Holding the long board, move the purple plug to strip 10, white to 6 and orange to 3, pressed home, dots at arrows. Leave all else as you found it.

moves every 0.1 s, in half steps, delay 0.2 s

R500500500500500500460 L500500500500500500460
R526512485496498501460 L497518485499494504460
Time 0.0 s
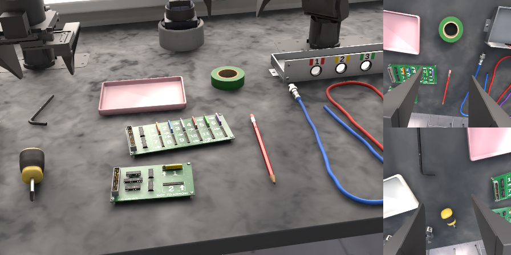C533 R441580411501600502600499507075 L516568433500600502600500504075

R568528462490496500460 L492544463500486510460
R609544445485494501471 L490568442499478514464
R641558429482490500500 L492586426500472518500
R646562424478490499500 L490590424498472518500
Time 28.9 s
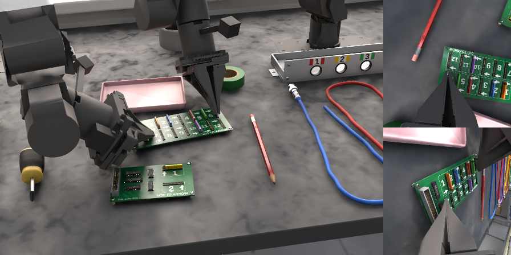C533 R481603402572564526563423514000 L508602413517587454404504472002

L497496495498500502500
L498500498500500500500
L498502500
hold
hold
L498502500500500500512
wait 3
L496500501504500501500
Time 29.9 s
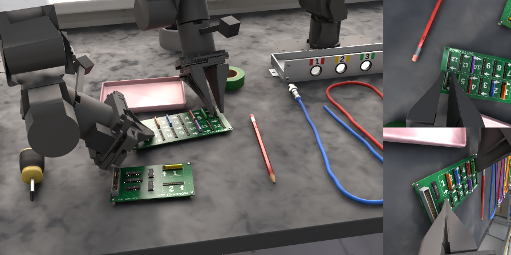C533 R481603402572564526563423514000 L508601412517587453404503472014

L494494509510500500500
L494492509
L495492505506500499500
L496494501502500500500
L498496500
hold
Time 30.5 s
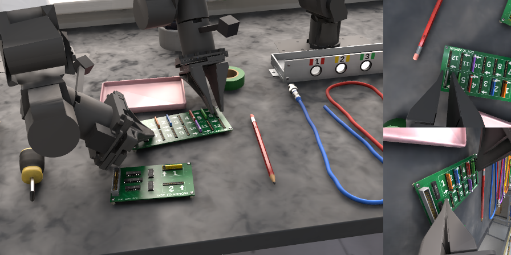C533 R481603402572564526563423514000 L508601413517588455404505472014

hold
L498496500500500500487
hold
hold
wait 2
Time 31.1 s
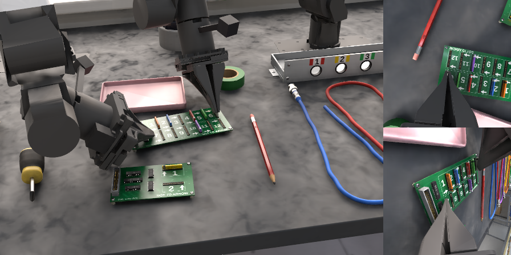C533 R481603402572564526563423514000 L507601413517588455404505472002

hold
L510534521515500495500
L523568542529500488500
L537600572547500484500
L550626597564500482500
L558640614570498479500
L562646625577498478500
L562646627579498479500
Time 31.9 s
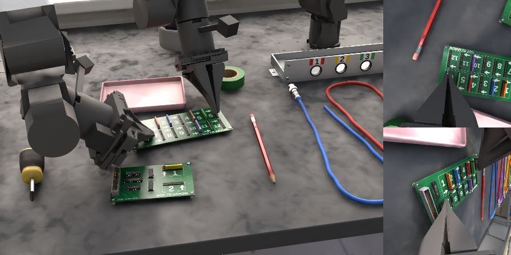C533 R481603402572564526563423514000 L508601413518588456404506472002

L558638618574498480500
L538600578550498487500
L515552534524500495500
L501512504504500499500
L493478484489500504500
L495480487491500502500
L497490493496500501500
L498494498500500500500
hold
hold
L498496500500500500512
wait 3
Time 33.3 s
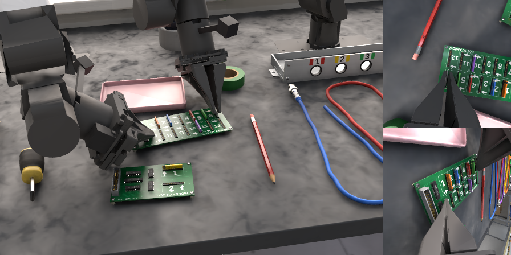C533 R481603402572564526563423514000 L508601413518588455404505472013

L498492498
L498478498504500499500
L498464498507502497500
L496464499513502497500
L491474504519502498500
L483494513535502500500
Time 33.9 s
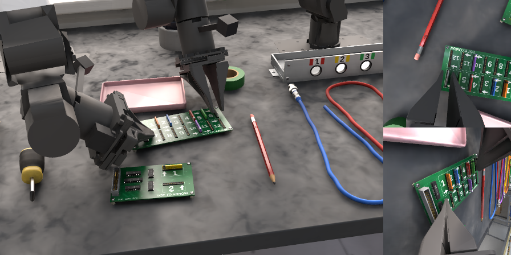C533 R481603402572564526563423514000 L508600413519588456404507472014

L472514522554500504500
L447522527578498509500
L424528530595496517500
L406524524601496523500
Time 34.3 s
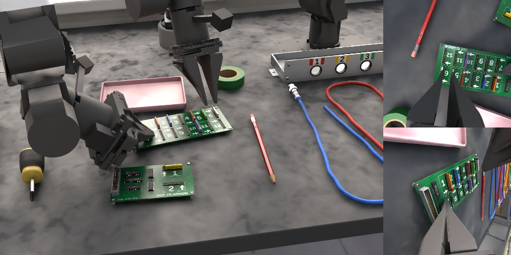C533 R481603402572564526563423514000 L504597413517592466404508473014

L401516519596496528500
L415514512580496526500
L439516509559498521500
L471520512
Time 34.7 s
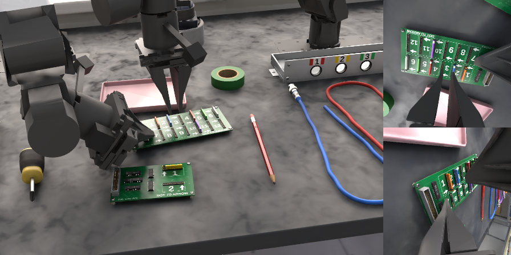C533 R481603402572564526563423514000 L489598409505600501404505472014

L493522513524502503500
L502520511
L503516505509502498500
L500506500504502499500
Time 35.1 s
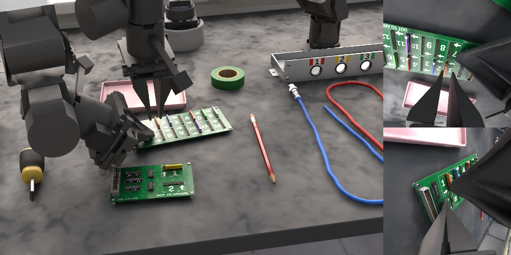C533 R481603402572564526563423514000 L483599409497598517404502471014

L498496498500500500500
L497492495498500500500
hold
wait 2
L498506498
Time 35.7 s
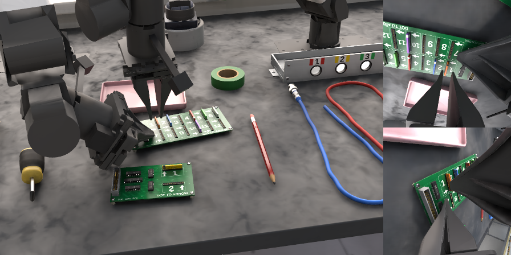C533 R481603402572564526563423514000 L483599409497598518404502472014

L500516498498500500500
L504522493496504499500
L508524490493506496500
L508518494497504495500
L503504497498502498500
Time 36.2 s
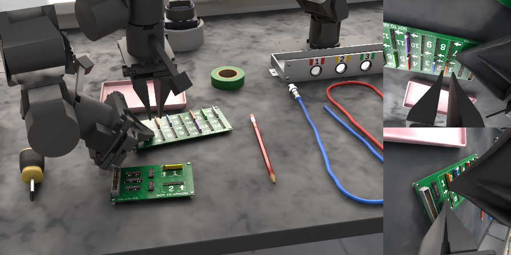C533 R481603402572564526563423514000 L483599409497598517404502472014

L498496498500500502500
hold
hold
L496496499500500502487
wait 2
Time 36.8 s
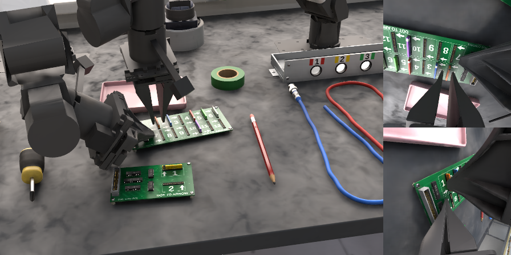C533 R481603402572564526563423514000 L484601409498599517404503472003

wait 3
L495472493495500505500
L490448488490500510500
L489434485487500513500
L485422484486500515500
L484414482484500517500
L484406482481500518500
L484406482
hold
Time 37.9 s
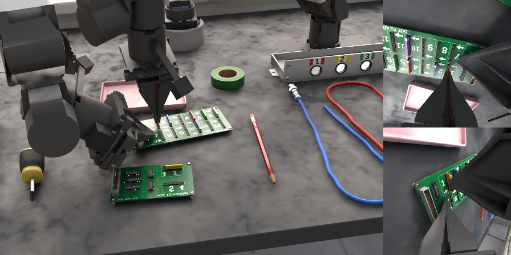C533 R481603402572564526563423514000 L484599409497599516404502472001

hold
L495470493
L497474493495500505500
hold
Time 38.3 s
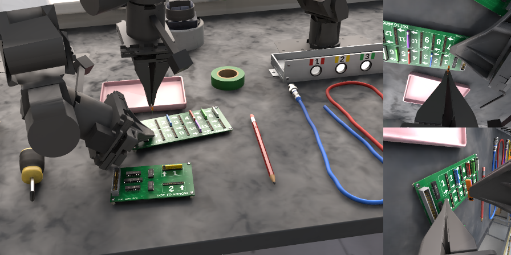C533 R481603402572564526563423514000 L482592407491599511404495472001

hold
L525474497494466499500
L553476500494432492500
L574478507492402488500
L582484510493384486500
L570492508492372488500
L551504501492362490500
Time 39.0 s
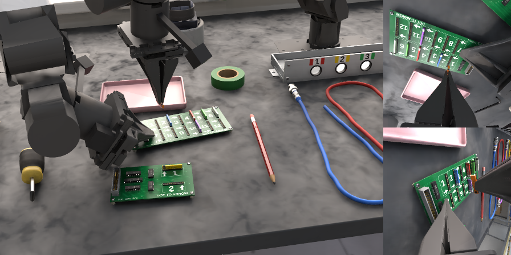C533 R481603402572564526563423514000 L487592409494599510412499452001

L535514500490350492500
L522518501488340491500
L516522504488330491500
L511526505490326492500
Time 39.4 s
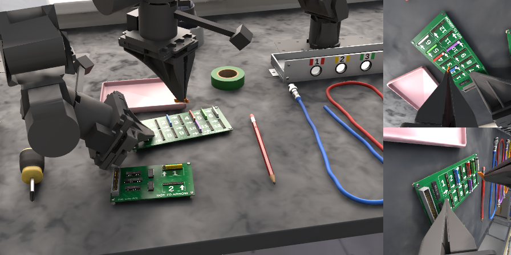C533 R481603402572564526563423514000 L494592410495600505451502413001

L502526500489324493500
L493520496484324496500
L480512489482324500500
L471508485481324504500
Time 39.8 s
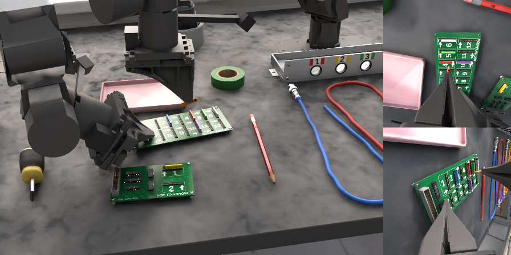C533 R481603402572564526563423514000 L497595412499600500519500402001

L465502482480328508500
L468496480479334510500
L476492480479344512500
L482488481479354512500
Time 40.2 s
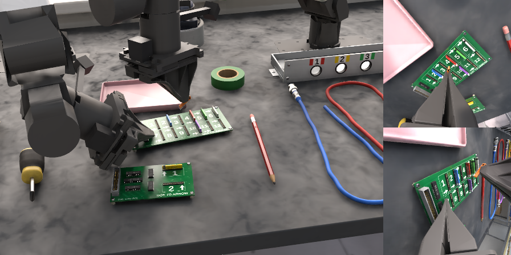C533 R481603402572564526563423514000 L494594412501600493579495439001

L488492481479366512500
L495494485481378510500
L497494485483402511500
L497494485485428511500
